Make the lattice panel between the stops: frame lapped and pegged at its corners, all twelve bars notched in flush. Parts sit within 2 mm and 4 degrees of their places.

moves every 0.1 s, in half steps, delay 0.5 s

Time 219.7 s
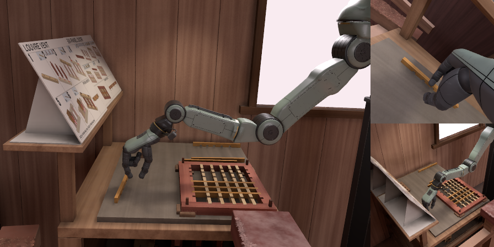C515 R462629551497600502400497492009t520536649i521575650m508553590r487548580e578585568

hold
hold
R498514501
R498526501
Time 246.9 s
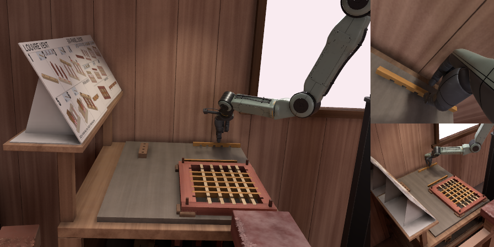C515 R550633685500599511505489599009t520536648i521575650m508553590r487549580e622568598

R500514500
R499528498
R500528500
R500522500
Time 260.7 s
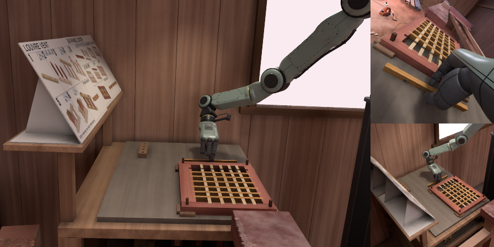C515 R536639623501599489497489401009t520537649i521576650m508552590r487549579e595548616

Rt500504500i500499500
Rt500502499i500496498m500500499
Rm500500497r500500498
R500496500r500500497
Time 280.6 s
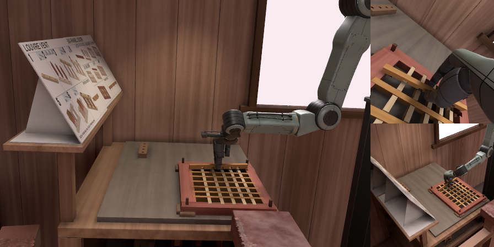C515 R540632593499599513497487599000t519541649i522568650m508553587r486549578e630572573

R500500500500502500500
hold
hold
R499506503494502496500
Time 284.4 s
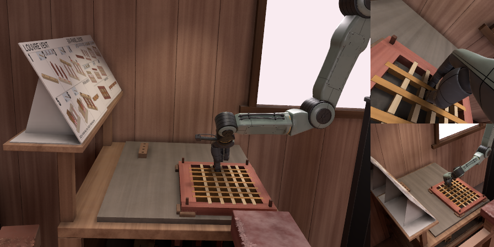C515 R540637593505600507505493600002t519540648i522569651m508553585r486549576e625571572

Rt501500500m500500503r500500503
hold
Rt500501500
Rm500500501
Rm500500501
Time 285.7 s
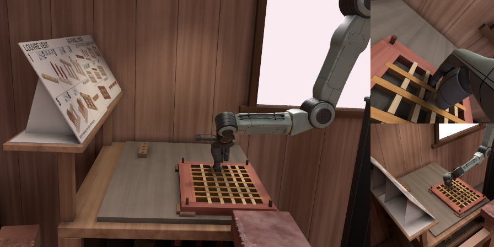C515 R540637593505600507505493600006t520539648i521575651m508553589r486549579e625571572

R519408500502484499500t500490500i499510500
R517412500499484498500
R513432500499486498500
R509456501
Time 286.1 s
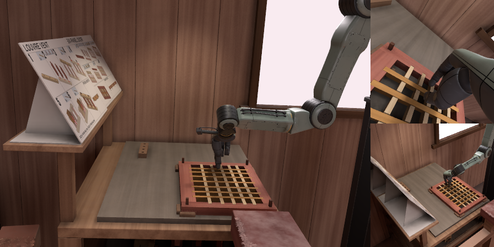C515 R541628592504600507502493600007t519538648i521575650m508553589r486549580e626571573

R504478501502496499500
hold
hold
hold
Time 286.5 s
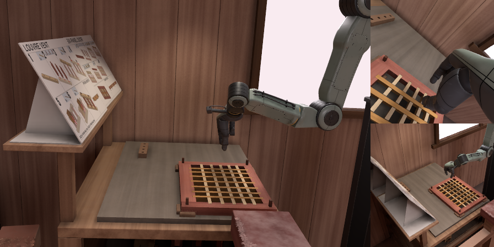C515 R545607592503600507489493599023t519527648i520585650m508553589r486549580e632573574

hold
hold
hold
hold
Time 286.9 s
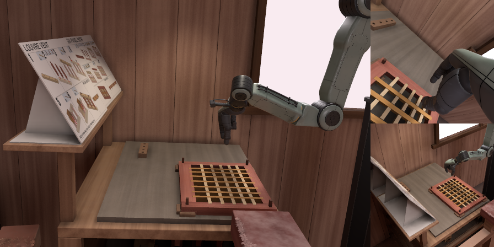C515 R545604593503600508488492599023t519527648i520585650m508553589r486549580e633573574

hold
hold
hold
hold
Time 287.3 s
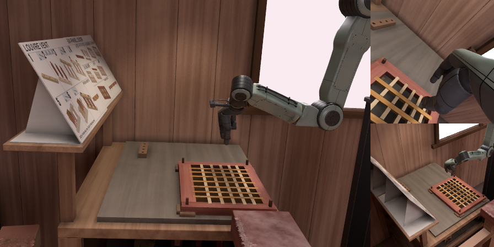C515 R545604593503600508488492599023t519527648i520585650m508553589r486549580e633573574

hold
hold
hold
hold
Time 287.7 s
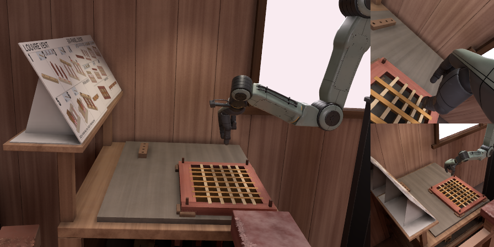C515 R545604592503600508488492599023t519527648i520585650m508553589r486549580e633573574

done
